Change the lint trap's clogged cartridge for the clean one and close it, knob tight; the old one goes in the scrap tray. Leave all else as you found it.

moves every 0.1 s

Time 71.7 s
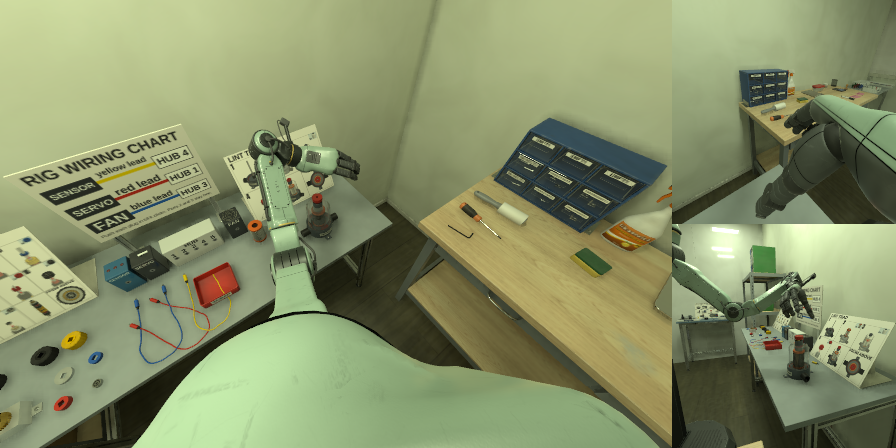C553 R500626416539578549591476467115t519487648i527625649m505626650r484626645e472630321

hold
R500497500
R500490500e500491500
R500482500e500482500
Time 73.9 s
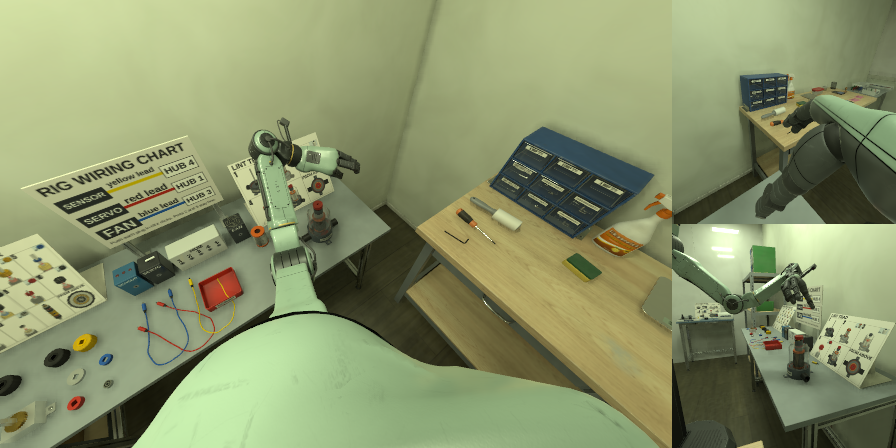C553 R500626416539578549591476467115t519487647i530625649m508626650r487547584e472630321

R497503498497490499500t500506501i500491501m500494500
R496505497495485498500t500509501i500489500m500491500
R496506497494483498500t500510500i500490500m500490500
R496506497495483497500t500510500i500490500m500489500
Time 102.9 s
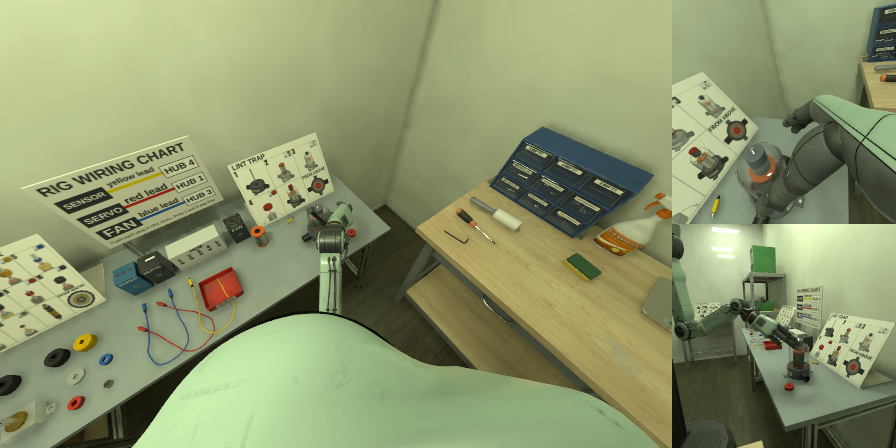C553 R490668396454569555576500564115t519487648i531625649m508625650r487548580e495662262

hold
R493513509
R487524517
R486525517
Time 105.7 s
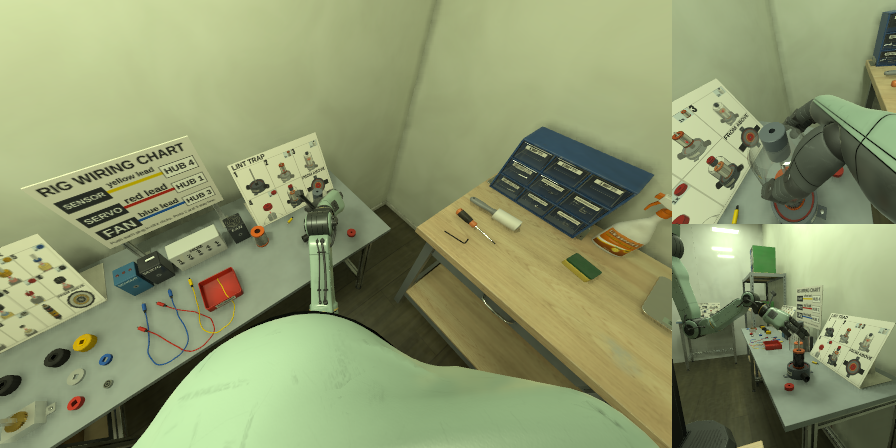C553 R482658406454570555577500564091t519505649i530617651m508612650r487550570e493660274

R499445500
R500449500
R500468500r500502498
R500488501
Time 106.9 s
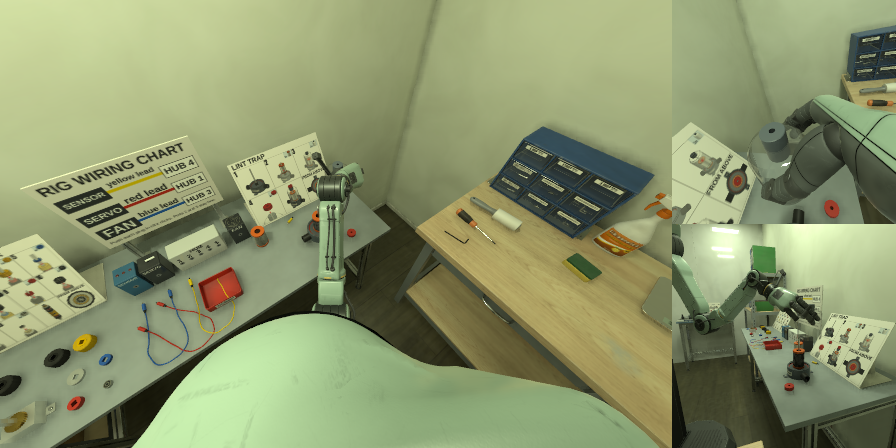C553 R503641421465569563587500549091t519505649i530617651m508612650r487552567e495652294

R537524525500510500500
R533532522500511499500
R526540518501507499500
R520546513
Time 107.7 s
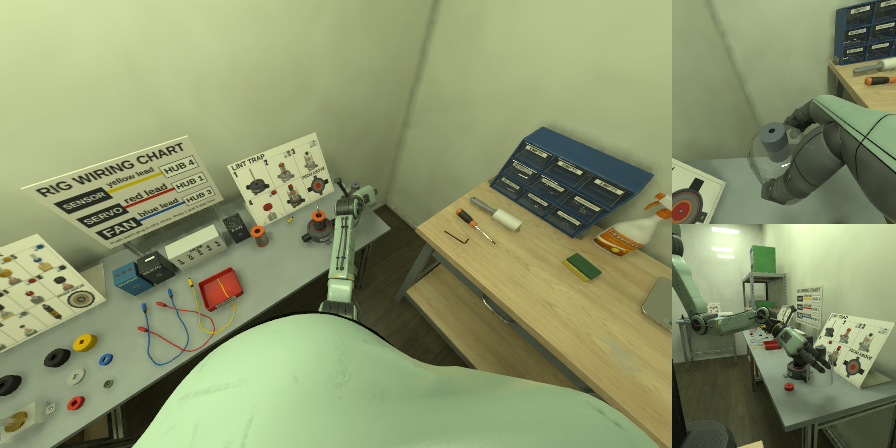C553 R519679432472570566592500538091t519505649i530617651m508612650r487552567e499652295

R499543499
R499531499
R499520498
R499512499
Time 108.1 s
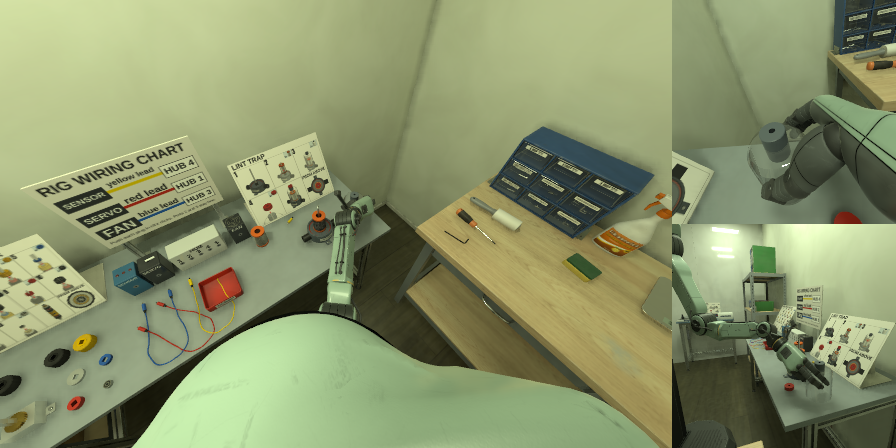C553 R519692432473570566593500538091t519505649i530617651m508612650r487552567e499652294

R500505499
R500501500
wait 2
Rt500513500i500495501m500493500
R500501500500499500500t500504500i500498500m500498500
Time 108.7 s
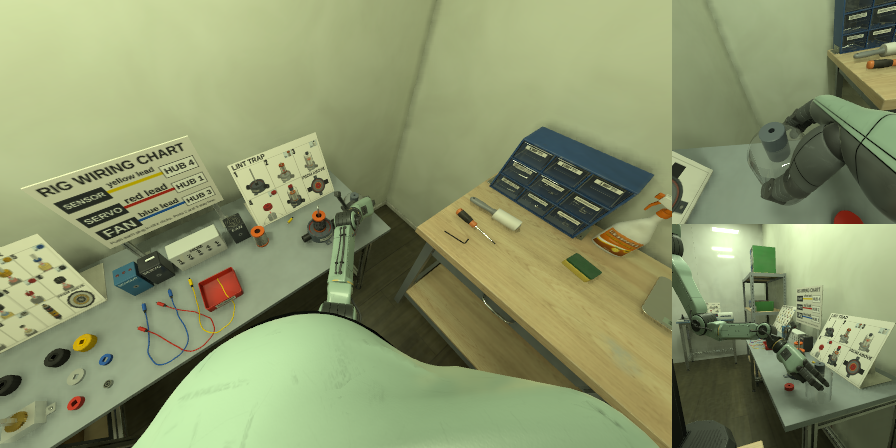C553 R519692432473570566593500538091t520505649i530617651m508612650r487552567e499652294

Rt500499500i500501500m500501500
hold
R499500499i500501500m500501500
R500498499500501500500t500500501i499500500m500501500
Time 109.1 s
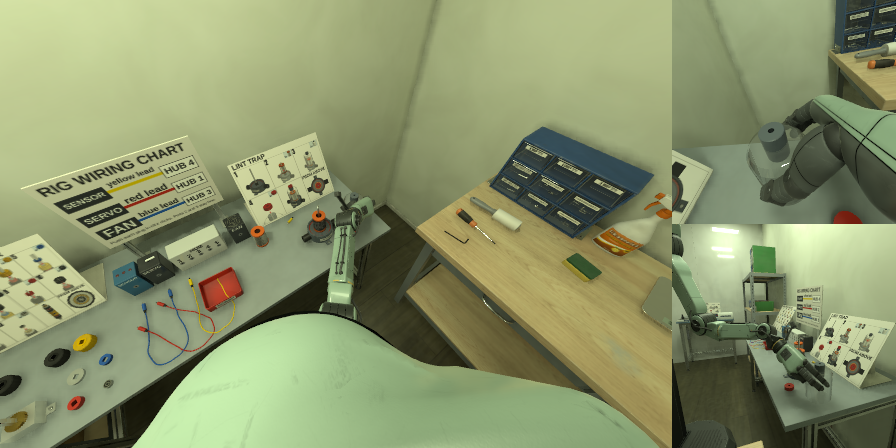C553 R519692432472570566592500539095t520503649i531619651m508614650r487552567e499652294

R501493497t500498500i500501500m500503500
R502486493t500490500i500503499m500508500r500498504
R505475487t500486498i501504499m500511500r500498506
R507465482500499500500t500488498i500504499r500499506
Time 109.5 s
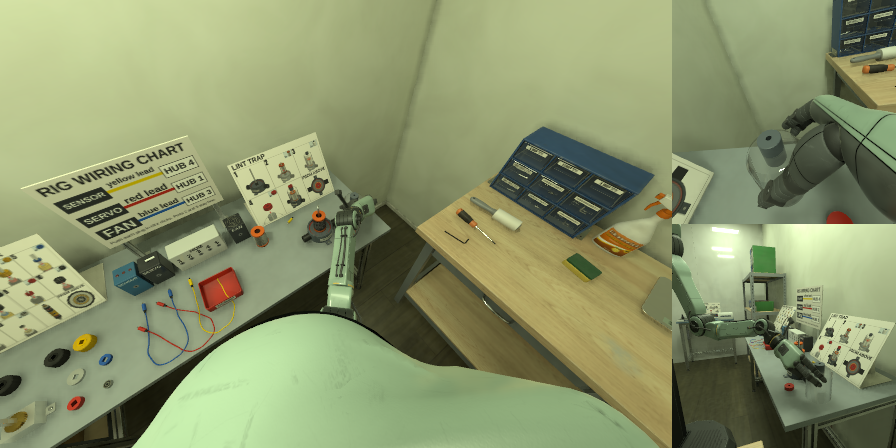C553 R520686428473570567593500538109t520493649i530621650m508621650r487550570e499654290

R503460482500496500500i500503499r500499507
R496461482500492500500r500499506
R485471479500490500500r500498505
R475482475500490500500i500503499r500499503
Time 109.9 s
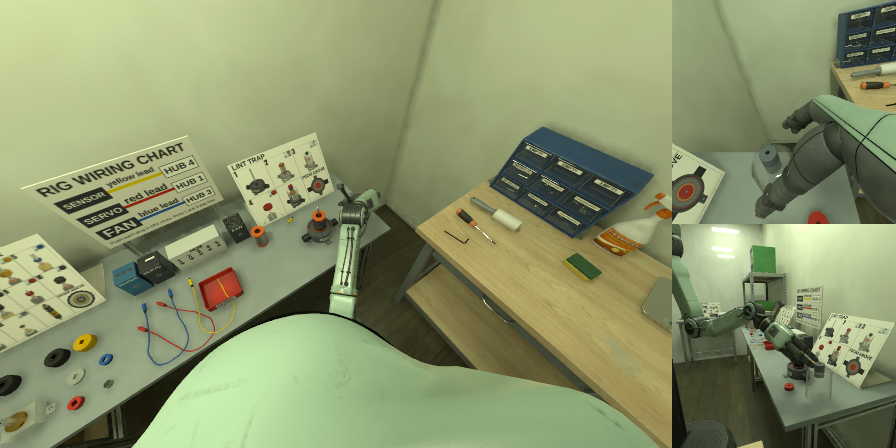C553 R518670420467569564589500546115t520487648i530622650m508625650r487549578e500656284

R468494473500491500500
R464503473500492500500
R464507473500492500500
R464508473500492501500
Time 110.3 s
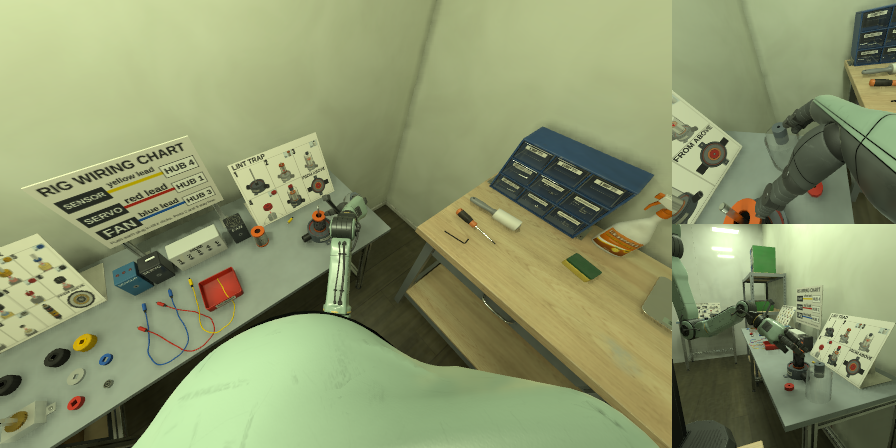C553 R503670408460570560583499556115t520487648i530624650m508625650r487548580e497660272

R464508474500492501500
R466507476500492501500
R479504485
R493502495500498500500
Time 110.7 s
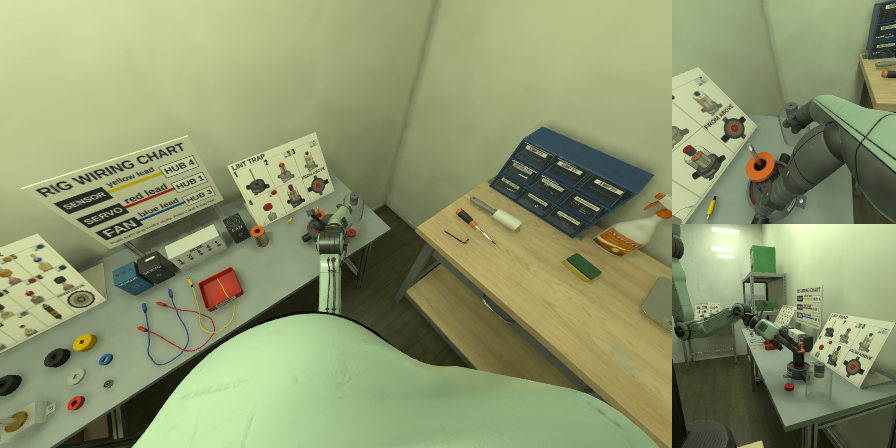C553 R490673398454569556577500564115t520487648i530624650m508625650r487548580e495662262

hold
hold
hold
hold
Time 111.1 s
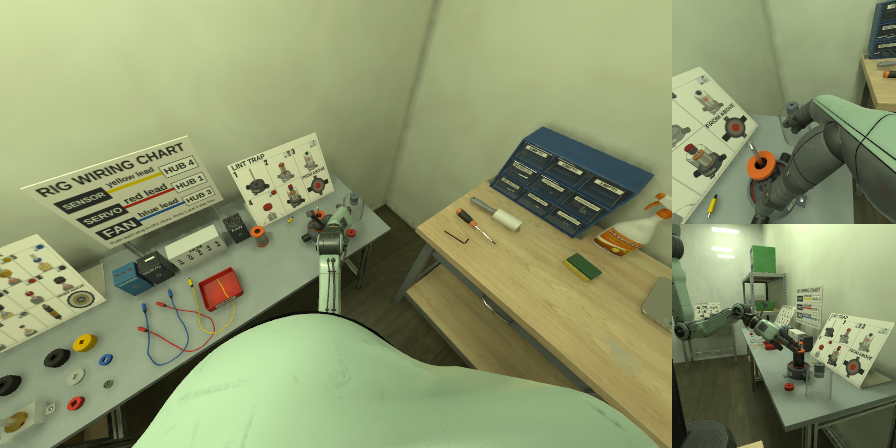C553 R490673398454569555576500564115t520487648i530624650m508625650r487548580e495662262

R496506504t500503501i500497500m500497500
R492513509t500506501i500493500m500493500
R491516511499500500500t500509501i500491500m500490500
R491515511t500511500i501493499m500489500
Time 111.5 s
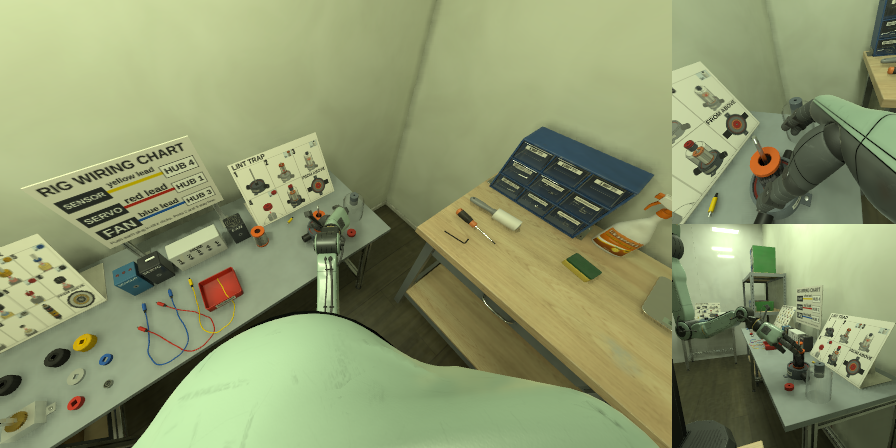C553 R488677400454569555576500564108t520492649i530617651m508621650r487548580e494662264

R491514509t500511500i501493499m500490500
R492513508t499511500i500491500m500490500
R493511508t499510500i500490500m500489500
R494510507t500511500i500489500m500489500
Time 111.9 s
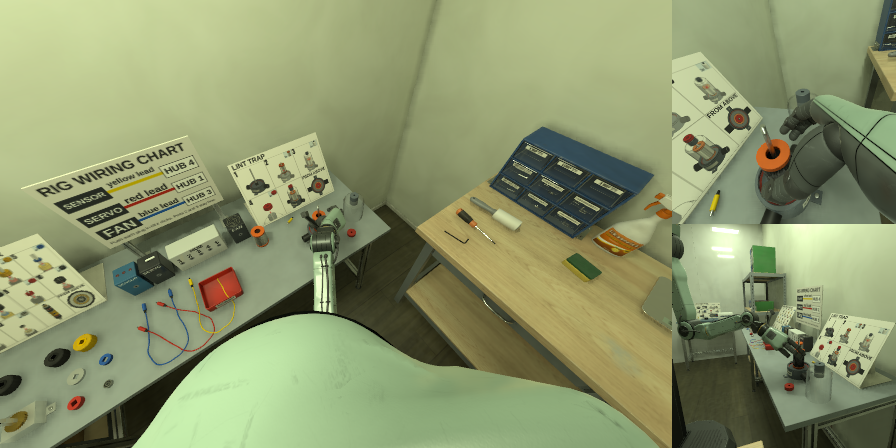C553 R484683404454570555576500565083t519505649i531607650m508607650r487548580e494661267

R495510507t500511500i500489500m500489500
R495509506t500510500i500489500m500489500
R497505503t500509500i500489500m500489500
Rt500509500i500489500m500489500
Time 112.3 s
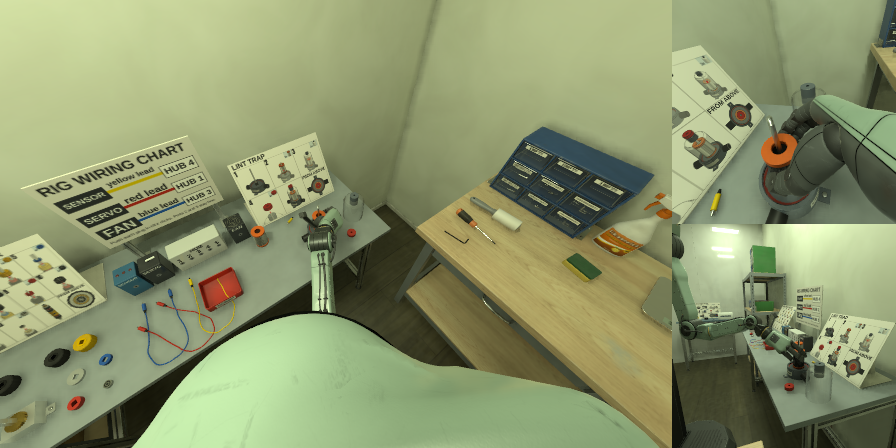C553 R482687407454570555576500564054t519519649i531591650m508592650r487548580e493661269

R500500500t500497500i500495500m500499500
Rt500500499i500499500m500498499
Rt501506499i500499499m500497498r500500499
Rt501512499i499497499m500495499r500500496
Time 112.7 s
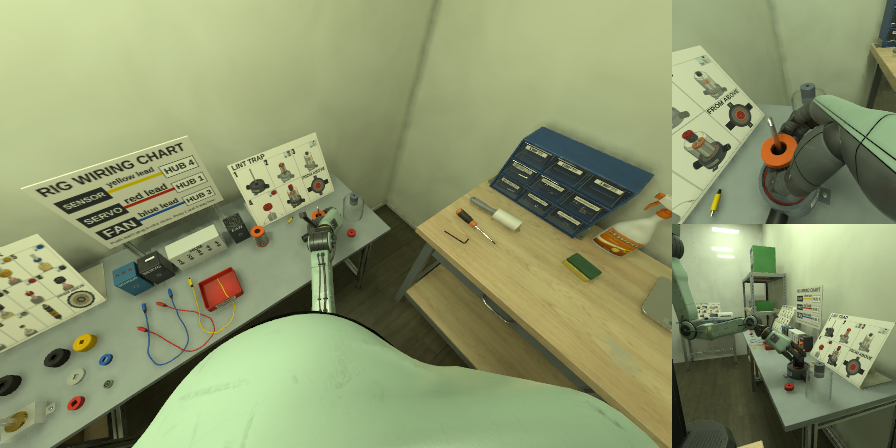C553 R482687407454570555576500564051t519518649i531587650m508589650r487548579e493661269

Rt501513499i499496499m500494499
R500497500t501513498i499494499m500493498r500500496
R500487500r500500497
R500474500r500500497
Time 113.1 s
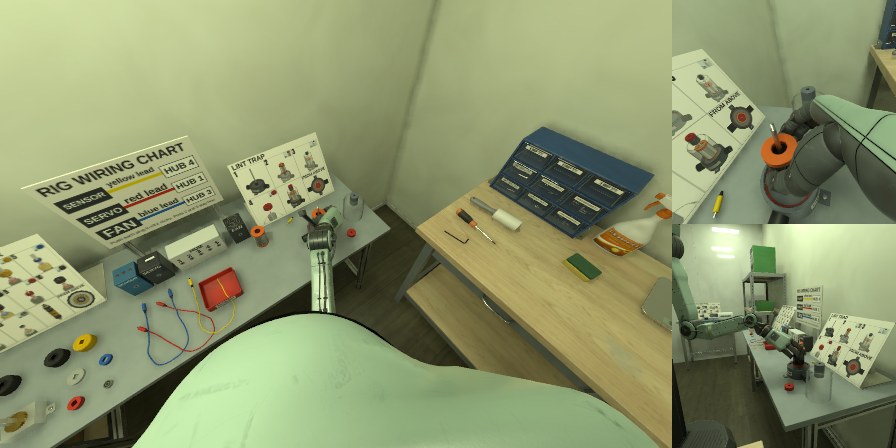C553 R482683407454570555577500564050t520519648i530587650m508589650r487549574e493661269

R500461500t500512499r500501497
R500451500m500493499r500501497
R500447500
R500447500r500501497
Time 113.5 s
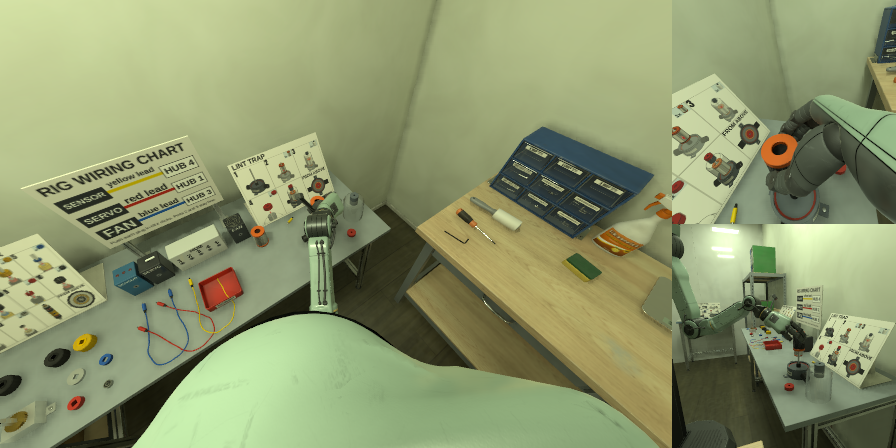C553 R482662407454570555577500564050t519519649i530587650m508589650r487550571e493660274

R499446501
R499451501
R500470500r500501498
R500489500
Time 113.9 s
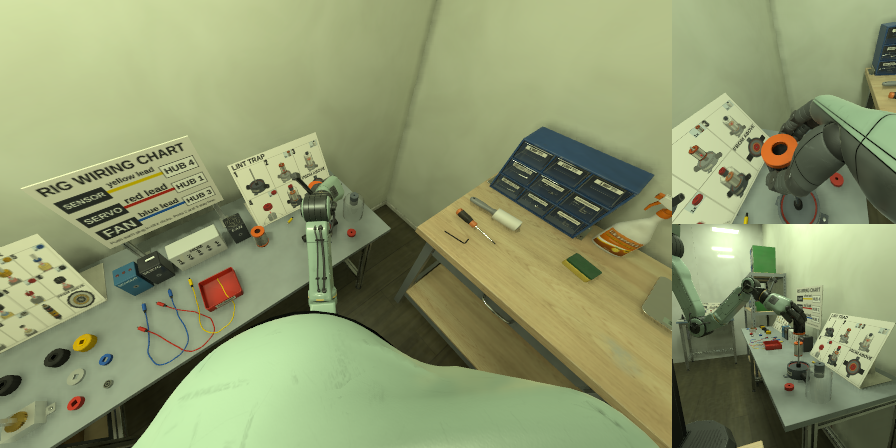C553 R482646407454570555577500564050t519519649i530587650m508589650r487551568e492657282

hold
hold
R488491491500493500500
R476484481500487500500
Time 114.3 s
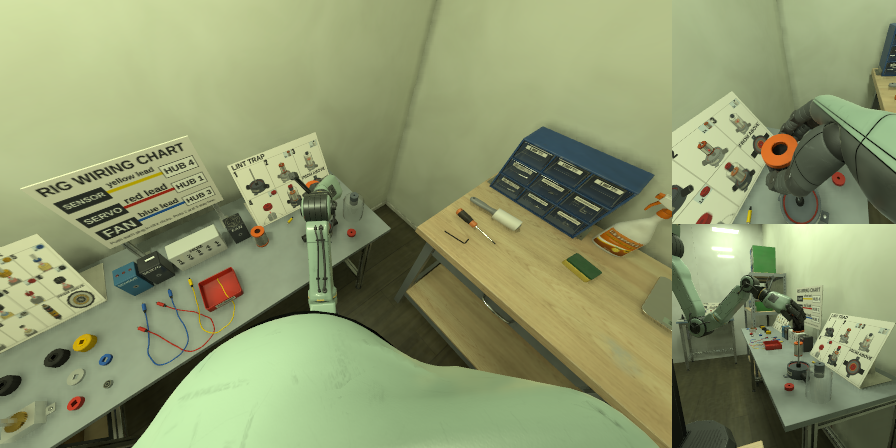C553 R478643404450570552572500569050t519519649i530587650m508589650r487551567e492657282

R467494474500487500500
R461509471500488501500
R459517469500488501500
R459517469500488500500
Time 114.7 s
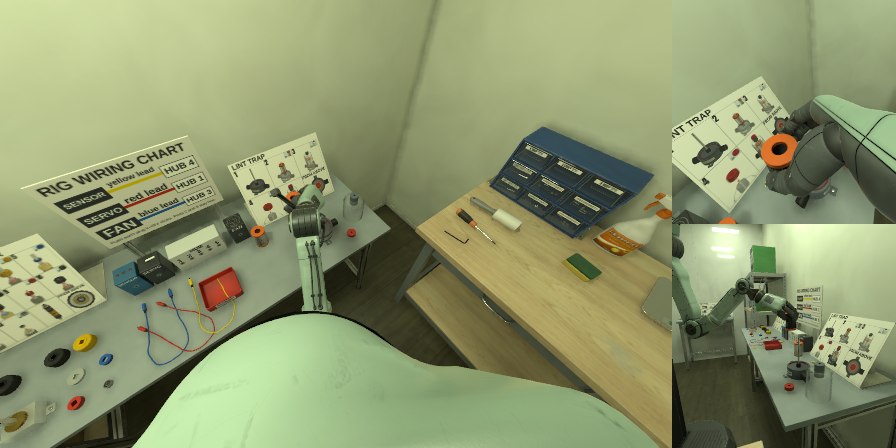C553 R463646393443570543560500580050t519519649i530587650m508589650r487551567e491660274

R459517469500488500500
R460517470500489501500
R460517470500489501500
R460517470500488500500
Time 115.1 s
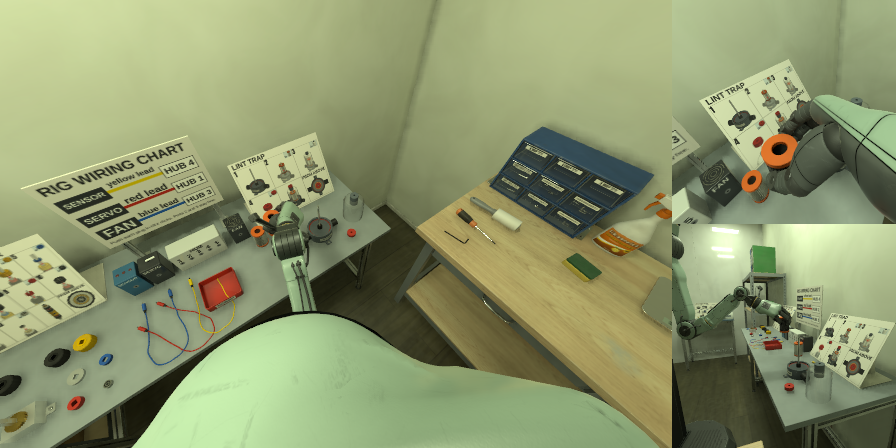C553 R445653379436570533546500589050t519519649i530587650m508589650r487551567e491662262

R460517470500488500500
R459517470500488501500
R459517469499488501500
R460516470499489501500
